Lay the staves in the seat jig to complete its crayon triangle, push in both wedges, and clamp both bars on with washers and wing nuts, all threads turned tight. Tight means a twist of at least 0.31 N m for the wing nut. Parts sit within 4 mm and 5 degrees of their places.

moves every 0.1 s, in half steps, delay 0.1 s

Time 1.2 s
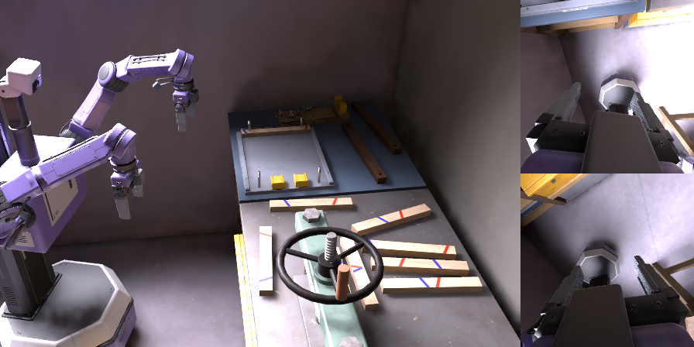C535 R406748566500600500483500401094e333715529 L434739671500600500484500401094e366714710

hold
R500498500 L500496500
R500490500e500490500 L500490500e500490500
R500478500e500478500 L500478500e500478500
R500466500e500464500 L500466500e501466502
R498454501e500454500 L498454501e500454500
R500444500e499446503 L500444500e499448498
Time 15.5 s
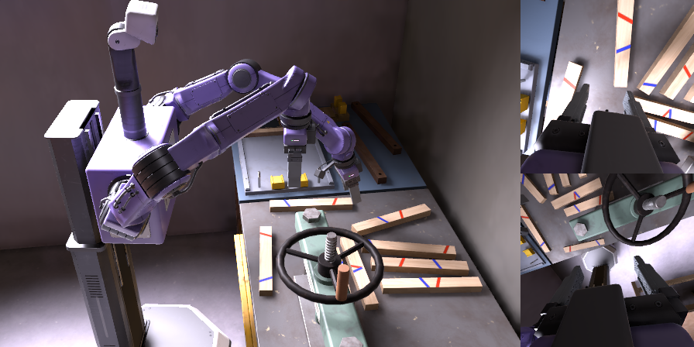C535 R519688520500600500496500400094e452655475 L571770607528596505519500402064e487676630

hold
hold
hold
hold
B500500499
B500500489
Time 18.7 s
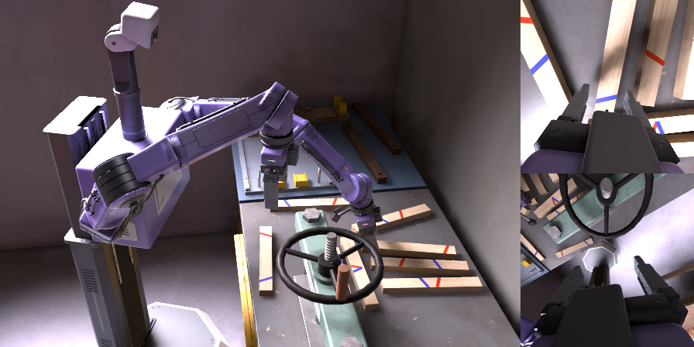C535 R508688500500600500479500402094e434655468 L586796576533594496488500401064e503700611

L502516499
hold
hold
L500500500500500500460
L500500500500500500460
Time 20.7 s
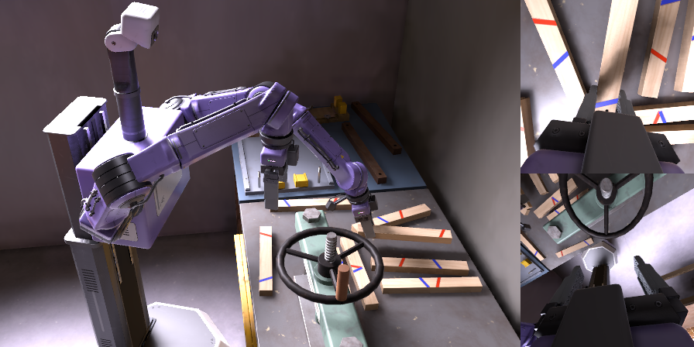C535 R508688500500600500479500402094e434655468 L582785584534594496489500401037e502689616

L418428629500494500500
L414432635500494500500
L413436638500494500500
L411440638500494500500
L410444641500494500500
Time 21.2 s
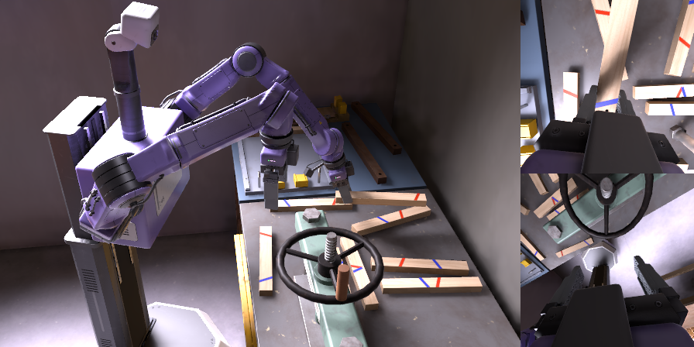C535 R508688500500600500479500402094e434655468 L564770612534594497493500400037e487662636

L410450641500494500500e407442599
L411454643500494500500e401454599
L411458643500492500500e394466600
L411462643502492499500e390476593
L414472630501494502500e402472552
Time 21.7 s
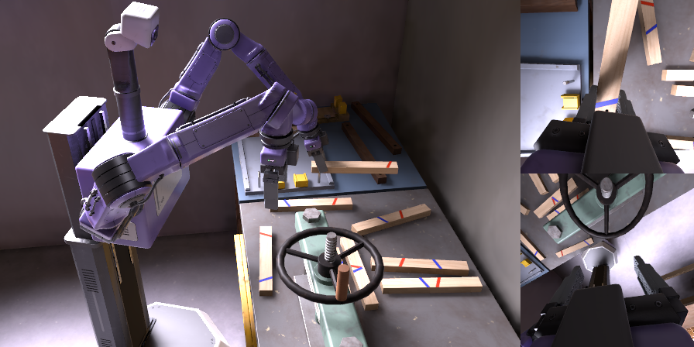C535 R508688500500600500479500402094e434655468 L546761641535594498498499400037e467652657

L422480617501496502500e430460486
L428484610501494502500e458452433
L432484615e475454416
L429484625503492497500e482468430
L423490636503492497500e486480458
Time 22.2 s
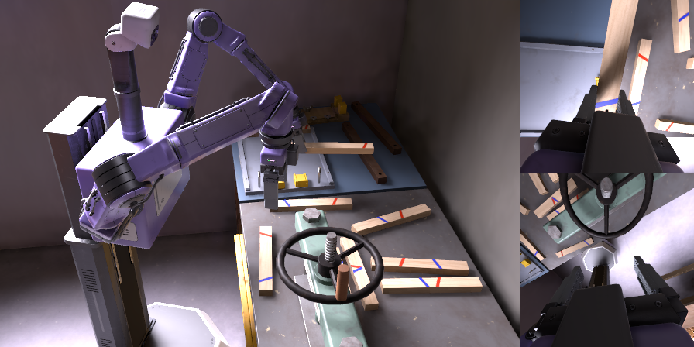C535 R508688500500600500479500402094e434655468 L531758664533594499501499400037e457645650

L417494642503492497500e490492485
L412500646501492497500e492500507
L410506647e495508526
L409512645502494499500e497516544
L410518647502494499500e500522556
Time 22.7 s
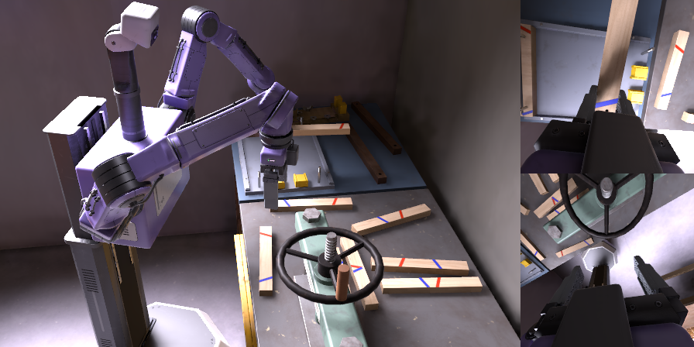C535 R508688500500600500479500402094e434655468 L515758690534594501505499400037e455644649

L407524646502492499500e512528560
L407530646502492499500e526538558
L411534638502492499500e537548559
L418538629e544556560
L433540606502496499500e543558557
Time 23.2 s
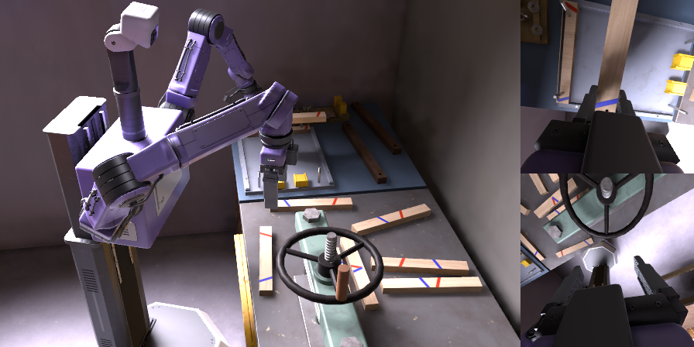C535 R508688500500600500479500402094e434655468 L497764719534594502510499400037e458650661

L448542584502496499500e542556548
L467538553e532546535
L482530530e525534521
L492518514e519520510
L497510503e514512503
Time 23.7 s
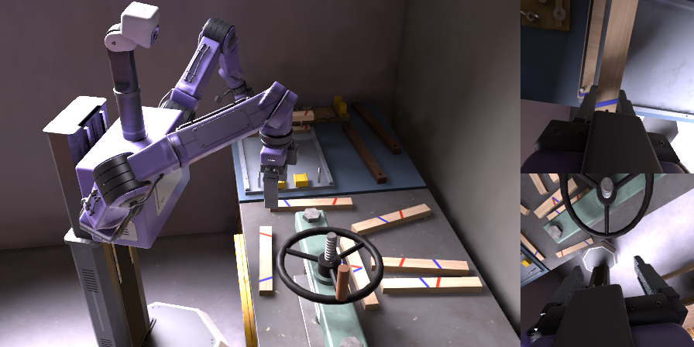C535 R508688501500600500479500402094e434655468 L488771733534594504512499401037e466661670

Le509506501
hold
hold
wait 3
L500496500501500497500
hold
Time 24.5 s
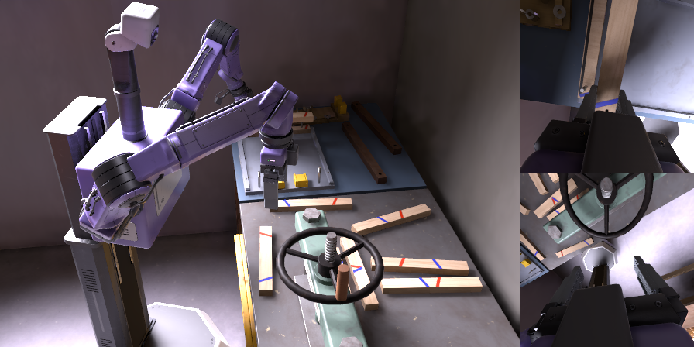C535 R508688500500600500479500402094e434655468 L488772733534594504512500401037e468662670

hold
hold
L499512496
L500530494
L499558492
L501578491
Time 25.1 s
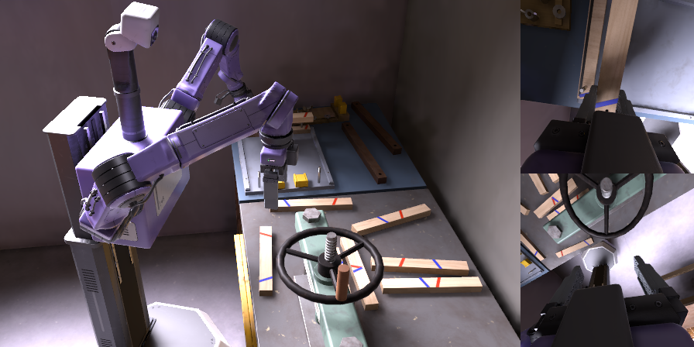C535 R508688500500600500479500402094e434655468 L488775732534594504512500401037e467664672

L502582493
L500576494
L500558496
L499544496
L499528498e501520515
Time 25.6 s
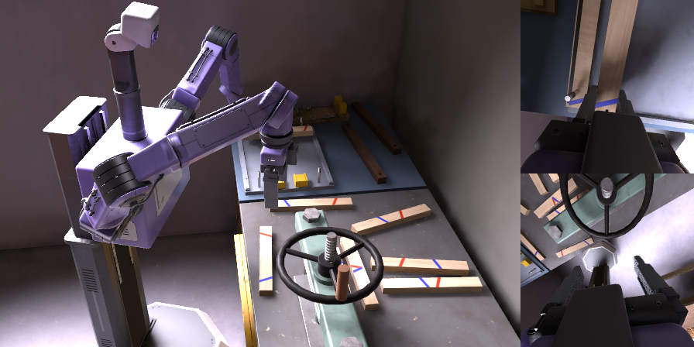C535 R508688501500600500479500402094e434655468 L488789731534594504512500401037e467670678

L500518500499500498510
L501508502499500498508
L500504500
L500502500500500500500
L502500499
